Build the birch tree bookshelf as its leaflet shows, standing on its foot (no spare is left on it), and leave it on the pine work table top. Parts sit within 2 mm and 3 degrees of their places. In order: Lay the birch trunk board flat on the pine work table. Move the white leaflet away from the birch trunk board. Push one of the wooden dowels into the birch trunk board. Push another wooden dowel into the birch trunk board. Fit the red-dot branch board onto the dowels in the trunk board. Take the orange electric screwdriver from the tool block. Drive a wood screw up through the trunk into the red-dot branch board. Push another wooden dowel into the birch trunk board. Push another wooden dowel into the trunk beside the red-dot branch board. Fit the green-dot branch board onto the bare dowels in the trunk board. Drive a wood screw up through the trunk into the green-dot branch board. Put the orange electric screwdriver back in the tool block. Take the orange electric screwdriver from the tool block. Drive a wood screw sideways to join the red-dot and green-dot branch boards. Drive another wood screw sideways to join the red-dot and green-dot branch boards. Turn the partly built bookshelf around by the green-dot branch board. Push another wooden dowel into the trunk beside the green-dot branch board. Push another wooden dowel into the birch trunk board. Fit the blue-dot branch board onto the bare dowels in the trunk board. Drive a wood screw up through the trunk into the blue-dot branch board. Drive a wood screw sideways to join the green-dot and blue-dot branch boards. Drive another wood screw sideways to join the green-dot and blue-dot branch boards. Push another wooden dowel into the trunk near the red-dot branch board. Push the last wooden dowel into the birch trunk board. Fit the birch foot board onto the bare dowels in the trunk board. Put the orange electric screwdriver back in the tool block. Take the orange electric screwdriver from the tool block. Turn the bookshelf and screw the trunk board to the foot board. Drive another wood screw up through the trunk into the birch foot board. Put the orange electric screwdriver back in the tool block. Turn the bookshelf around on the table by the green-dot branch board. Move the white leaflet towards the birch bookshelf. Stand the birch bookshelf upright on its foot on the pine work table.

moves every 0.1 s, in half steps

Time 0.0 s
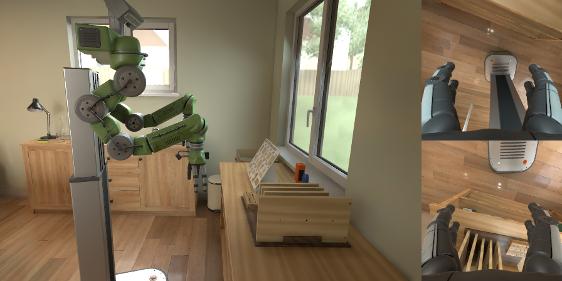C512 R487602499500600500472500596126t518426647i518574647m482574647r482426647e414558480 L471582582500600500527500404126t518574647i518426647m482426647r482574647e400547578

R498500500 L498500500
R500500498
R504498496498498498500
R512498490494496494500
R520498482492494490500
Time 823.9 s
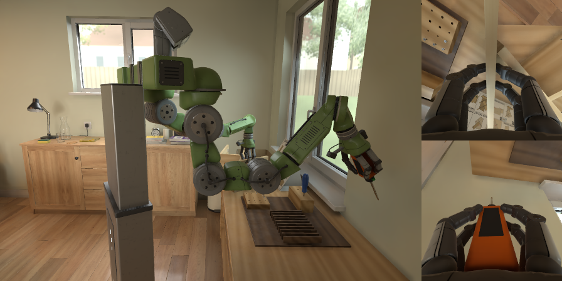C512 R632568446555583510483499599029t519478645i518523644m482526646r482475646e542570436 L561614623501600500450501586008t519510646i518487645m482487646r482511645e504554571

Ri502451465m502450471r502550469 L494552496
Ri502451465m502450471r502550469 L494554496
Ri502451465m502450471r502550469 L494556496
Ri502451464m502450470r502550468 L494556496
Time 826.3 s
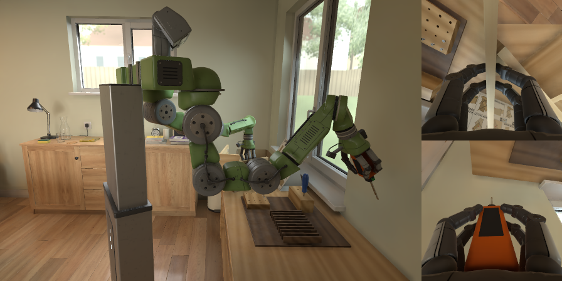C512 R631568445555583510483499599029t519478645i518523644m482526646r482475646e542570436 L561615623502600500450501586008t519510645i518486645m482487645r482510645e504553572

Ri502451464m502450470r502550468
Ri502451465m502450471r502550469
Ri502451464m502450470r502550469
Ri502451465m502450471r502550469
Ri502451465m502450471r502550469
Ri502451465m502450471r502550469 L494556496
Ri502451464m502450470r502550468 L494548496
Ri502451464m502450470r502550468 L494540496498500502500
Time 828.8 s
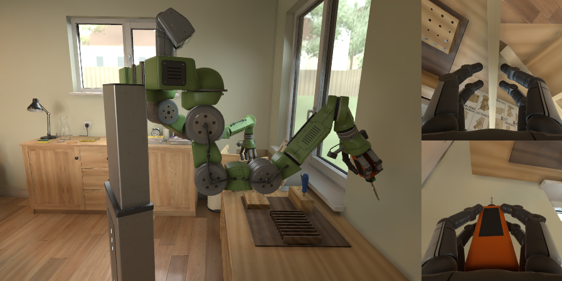C512 R633568446555583510484499599029t519478645i518523644m482526646r482475646e542570435 L562614622502600500450501587032t518524646i518477647m482477647r482523646e503556570

Ri502451464m502450470r502550469 L490464502
Ri502451464m502450470r502550469 L490454502
Ri502451465m502450471r502550469 L492456500
Ri502451465m502450471r502550469 L494466498t500501501
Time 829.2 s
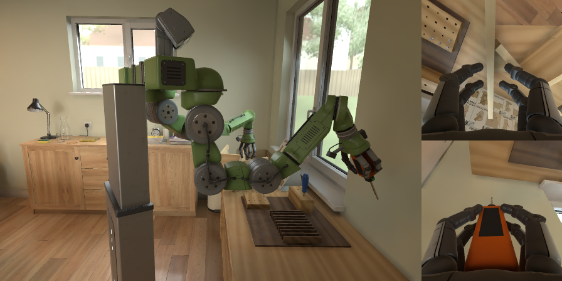C512 R632568446555583510483499599029t519478645i518523644m482526646r482475646e542570435 L561607623502600500450501587037t518530647i518477647m482477647r482523646e503553571

Ri502451464m502450470r502550469 L496480498t500495500
Ri502451464m502450470r502550469 Lt500493499
Ri502451464m502450470r502550469
Ri502451464m502450470r502550469
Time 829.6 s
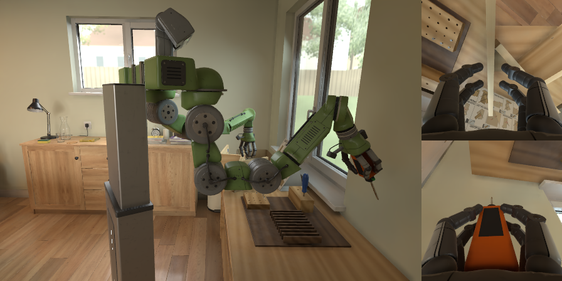C512 R632568446555583510483499599029t519478645i518523644m482526646r482475646e542570435 L561604623502600500450501587031t518524647i518477647m482477647r482523646e503552571

Ri502451464m502450470r502550469
R496498502498496502500i502451464m502450470r502550469 L498496492500494500500
R496500508496486504500i502451464m502450470r502550469 L502494486500484500500
R498504516492478508500i502451464m502450470r502550469 L508492478500474500500
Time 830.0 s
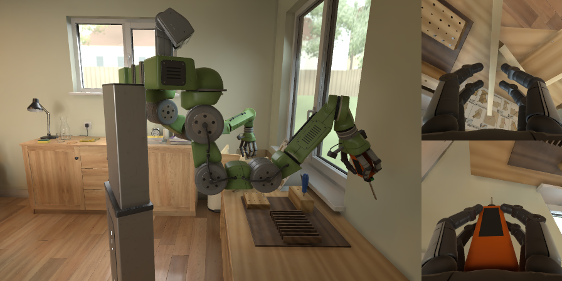C512 R632569448553584511477501597029t519478645i518523644m482526646r482475646e543569436 L562604621502600500443501582031t518524646i518477647m482477647r482523646e503552570

R500508520490472510500i502451464m502450470r502550469 L510492472500468500500
R502508524490466512500i502451464m502450470r502550469 L510494468500464500500
R504508522488466514500i502451464m502450470r502550469 L510498466498462500500e506504484
R504506522488466512500i502451464m502450470r502550469 L508504466498462500500e508510484
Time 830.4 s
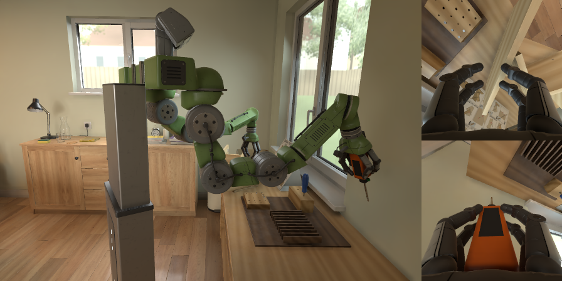C512 R633572453541590515455506589029t519478645i518523644m482526646r482475646e547564437 L565603615502600500424501565031t518524646i518477647m482477647r482523646e504553566

R504508524488466512500i502451464m502450470r502550469 L508510466498462500500
R504508526488464512500i502451464m502450470r502550469 L508516464498462500500
R504506526490464512500i502451464m502450470r502550469 L506520464500460500500
R502506524490466512500i502451464m502450470r502550469 L506524466500460500500
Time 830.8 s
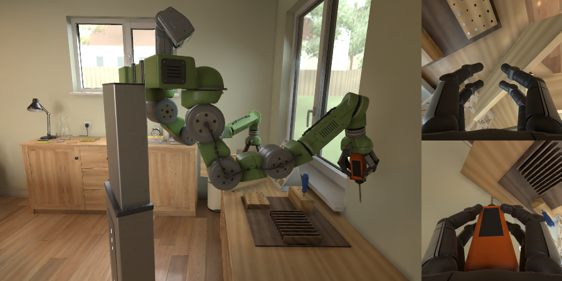C512 R634574458530594516435508576029t519478645i518523644m482526646r482475646e552559439 L567606609502600500410501544031t518524646i518477647m482477647r482523646e504556562

R500508524488466512500i502451464m502450470r502550469 L506526464498462500500
R498508526488466512500i502451464m502450470r502550469 L504526464498462500500
R498508528488466512500i502451464m502450470r502550469 L502524464500462500500
R500508526488466512500i502451464m502450470r502550469 L502522464500462500500
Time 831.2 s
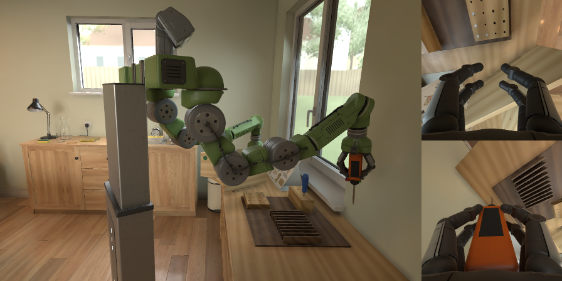C512 R635577464515598513416506553029t519478645i518523644m482526646r482475646e557553442 L569612600501600501401501513031t518524646i518477647m482477647r482523646e504559557

R500508526488466512500i502451464m502450470r502550469 L502516466498462500500
R500506524490466512500i502451464m502450470r502550469 L502512468498462500500
R500506524490468510500i502451464m502450470r502550469 L502506468498462500500
R500504520492474508500i502451464m502450470r502550469 L500502468500462500500
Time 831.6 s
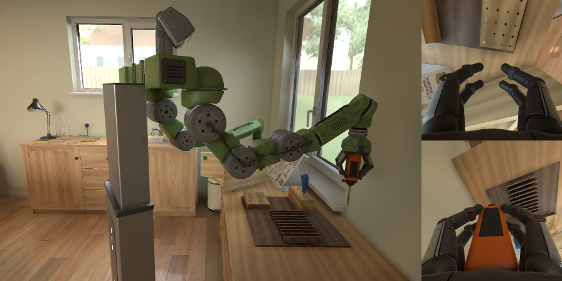C512 R635580469504600508405501531029t519478645i518523644m482526646r482475646e562547447 L570615594501600500401501485031t518524646i518477647m482477647r482523646e503561554

R500502514494482506500i502451465m502450471r502550469 L502496468500462500500
R498498508496490502500i502451465m502450471r502550469 L500494468498460500500
R496496502498496500500i502451464m502450470r502550469 L500492470498460500500
Ri502451464m502450470r502550469 L500494470500462500500e504500488
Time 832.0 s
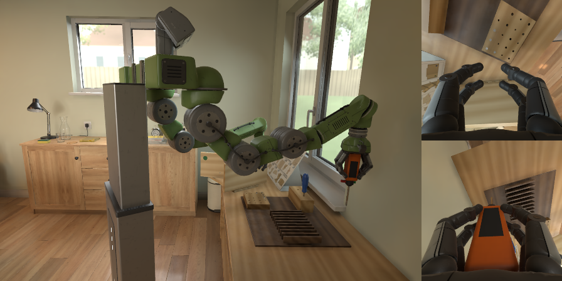C512 R635580470501600505403500525029t519478645i518523644m482526646r482475646e564545449 L571614587501600500410501457031t518524646i518477647m482477647r482523646e503561550

Ri502451464m502450470r502550469 L500496470500462500500e506500488
Ri502451464m502450470r502550469 L502500470498462500500e504498488
Ri502451464m502450470r502550469e504500502 L502506468498462500500e504498488
Ri502451465m502450471r502550469 L500514468500462502500
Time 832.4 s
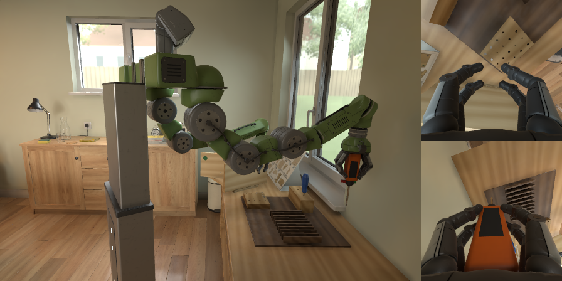C512 R635580470501600505403500525029t519478645i518523644m482526646r482475646e564545449 L572615581501600500425500434031t518524646i518477647m482477647r482523646e502561546

Ri502451465m502450471r502550469 L500516468500462500500
Ri502451464m502450470r502550469 L502520466500462500500
Ri502451464m502450470r502550469 L500522468500464500500
Ri502451464m502450470r502550469 L500522472500472500500
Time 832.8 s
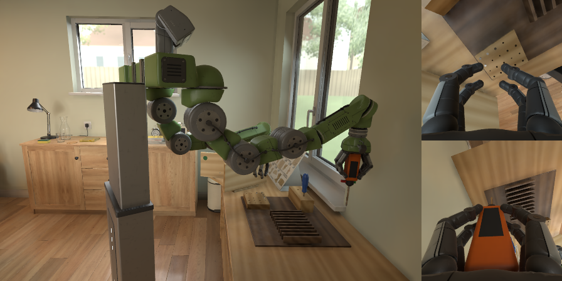C512 R636580470501600505403500525029t519478645i518523644m482526646r482475646e564545449 L573619575500600500443500418031t518524646i518477647m482477647r482523646e502562543

Ri502451464m502450470r502550469 L498518480498480500500
Ri502451464m502450470r502550469 L498508490500488500500
Ri502451465m502450471r502550469
Ri502451465m502450471r502550469
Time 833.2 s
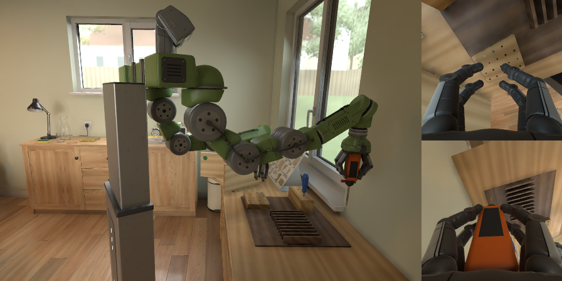C512 R636580470501600505403500525029t519478645i518523644m482526646r482475646e564545449 L573622572500600500452500412031t518524646i518477647m482477647r482523646e502563541

Ri502451464m502450470r502550469
Ri502451464m502450470r502550469
Ri502451464m502450470r502550469
Ri502451464m502450470r502550469
Ri502451464m502450470r502550469 L496500502
Ri502451464m502450470r502550469
Ri502451465m502450471r502550469
Ri502451465m502450470r502550469
Ri502451465m502450470r502550469
R496494500i502451464m502450470r502550469 L496496500
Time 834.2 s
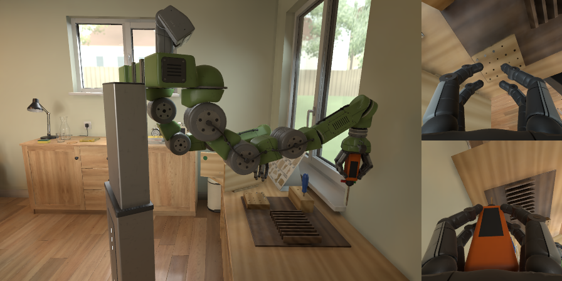C512 R636580470501600505403500525029t519478645i518523644m482526646r482475646e564545449 L573622572500600500452500412031t518524646i518477647m482477647r482523646e502563541

R496486500i502451464m502450470r502550469e504488502 L498488500e504488504
R496470500i502451464m502450470r502550469e504474502 L498474500e504474504
R494454500i502451465m502450470r502550469e504458502 L496458500e504460502
R494444500i502451465m502450470r502550469e504448502 L494446500e502452502
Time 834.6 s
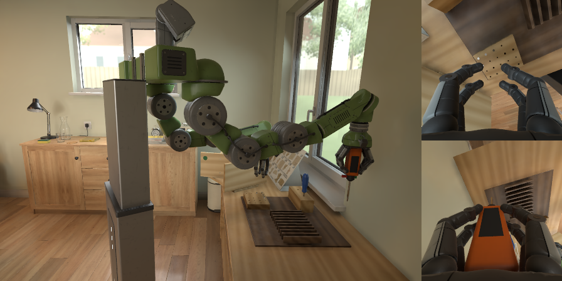C512 R636575470501600505403500525029t519478645i518523644m482526646r482475646e564540449 L573617572500600500452500412031t518524646i518477647m482477647r482523646e502559541

R494442500i502451465m502450470r502550469e504446502 L496442500e504448504
R494446500i502451464m502450470r502550469e506450502 L496448500e504450504
R496450500i502451464m502450470r502550469e504452502 L496454500e504452504
R496456500i502451465m502450470r502550469e504458502 L496462500e504456502
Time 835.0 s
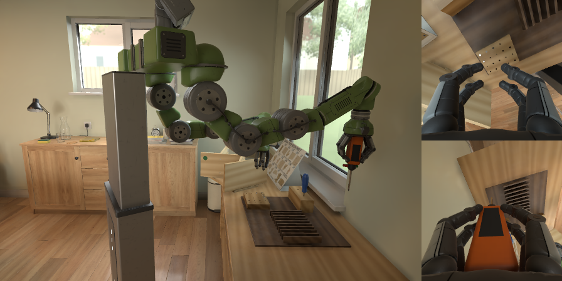C512 R636563470501600505403500525029t519478645i518523644m482526646r482475646e564529449 L573605572500600500452500412031t518524646i518477647m482477647r482523646e502548541

R496470500i502451465m502450470r502550469e504470502 L498474500e504464502
Ri502451465m502450470r502550469e502488502 L496488500
Ri502451465m502450470r502550469
Ri502451465m502450470r502550469
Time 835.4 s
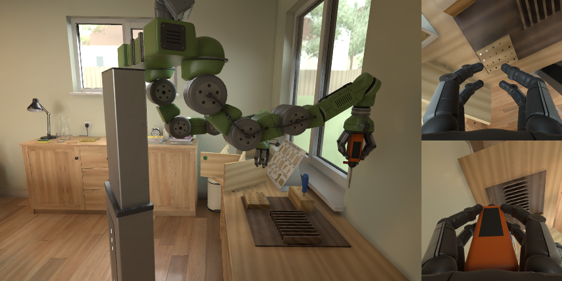C512 R636561470501600505403500525029t519478645i518523644m482526646r482475646e564526449 L573603572500600500452500412031t518524646i518477647m482477647r482523646e502544541

R496492500i502451465m502450470r502550469
Ri502451465m502450470r502550469
Ri502451465m502450470r502550469 B501502502
Ri502451465m502450470r502550469 B507511509
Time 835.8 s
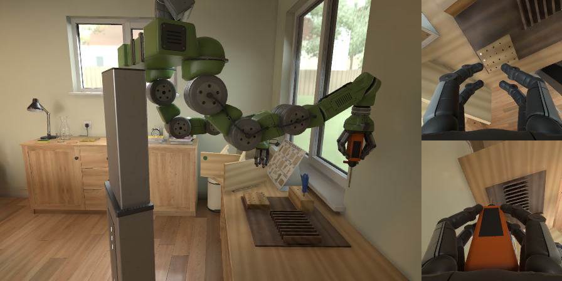C512 R636561471501600506403500524029t519478645i518523644m482526646r482475646e564526449 L573602573500600501452500412031t518524646i518477647m482477647r482523646e501544542

Ri502451465m502450470r502550469 B515525519
Ri502451465m502450470r502550469 B522537528
Ri502451465m502450470r502550469 B526544534
Ri502451465m502450470r502550469 B526544535
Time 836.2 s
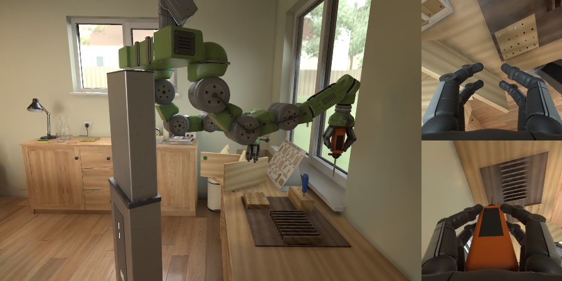C512 R635561499501600506402500518029t519478645i518523644m482526646r482475646e565525474 L565603596499600501458500409031t518524646i518477647m482477647r482523646e496544561

Ri502451465m502450470r502550469 B522538529
Ri502451465m502450470r502550469 L496492486500500498500 B514525519
Ri502451465m502450470r502550469 B507512509
Ri502451465m502450470r502550469 B507508508
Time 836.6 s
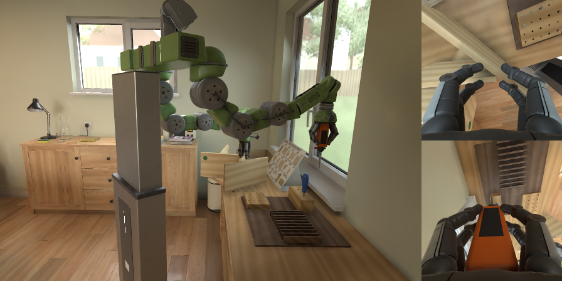C512 R632560527501600505401500511029t519478645i518523644m482526646r482475646e564526494 L555603619501600499464499407031t518524646i518477647m482477647r482523646e489544577

Ri502451465m502450470r502550469 B516517515
Ri502451465m502450470r502550469 L502502504 B527529525
Ri502451465m502450470r502550469 B534537531
Ri502451465m502450470r502550469 B535539533
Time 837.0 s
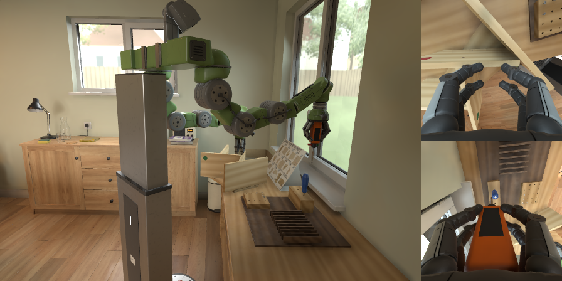C512 R631561554500600506400500504029t519478645i518523644m482526646r482475646e565525515 L548602641500600500471500404031t518524646i518477647m482477647r482523646e486544594

Ri502451465m502450470r502550469 B531536529
Ri502451465m502450470r502550469 B523526521
Ri502451465m502450470r502550469 B511512510
Ri502451465m502450470r502550469
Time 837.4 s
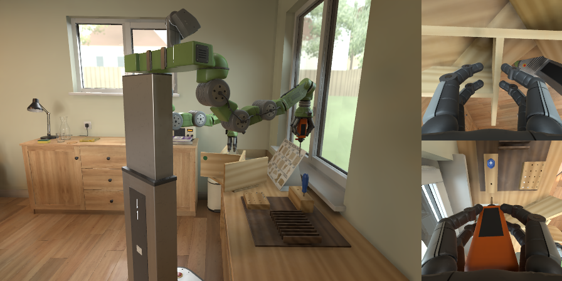C512 R627561580500600504400500498029t519478645i518523644m482526646r482475646e564526537 L540603661501600499477499403031t518523646i518477647m482477647r482523646e479544610

Ri502451465m502450470r502550469
Ri502451465m502450470r502550469
Ri502451465m502450470r502550469
Ri502451465m502450470r502550469
